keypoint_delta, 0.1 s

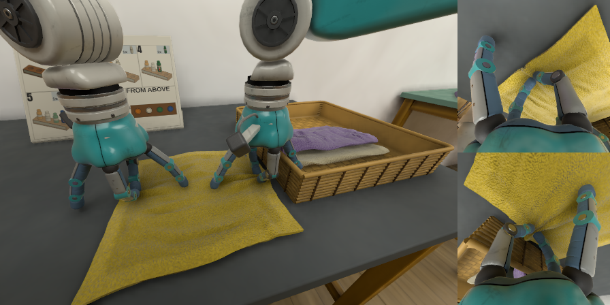R 55 189 225, 3 100 0, -28 1 96, 2, tips 0 -7 121, 82 0 119, 0 8 119, -81 0 120. L -151 191 186, -1 100 0, -30 0 95, 0, tips 0 8 121, 76 0 122, 0 -4 118, -76 0 121. Base. Head 10 32. Camera 209, 0 53 85, 100 0 0

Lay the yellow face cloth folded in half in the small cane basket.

R504477502490501502493501493t500526477i497500501m500466468r497500497 L500480500500501500500501500t500474478i500500500m500531469r501500500 B500500500
